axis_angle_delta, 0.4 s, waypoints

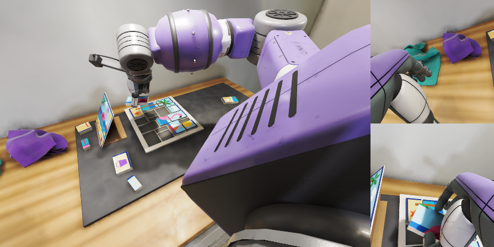R 517 -385 125, 17 9 -98, 55 -84 2, 24, tips 17 20 106, 16 74 107, 6 44 64, -10 42 57. L 484 -31 205, 0 0 -100, -100 0 0, 96, tips 15 12 123, 21 -106 124, 4 -106 125, -13 -107 122. Base. Head -61 40. Camera 158 -74 403, 38 -67 -64, -87 -49 0

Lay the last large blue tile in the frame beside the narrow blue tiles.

right position: -1.1 -6.1 -4.5; rotation: -0.01 0.00 -1.00 37.0; gripper: 0.9; thumb: 0.0 0.4 -0.1; index: 0.1 -0.3 -0.1; middle: 0.0 0.0 0.0; ring: 0.0 0.0 0.0
left position: 0.0 0.0 0.0
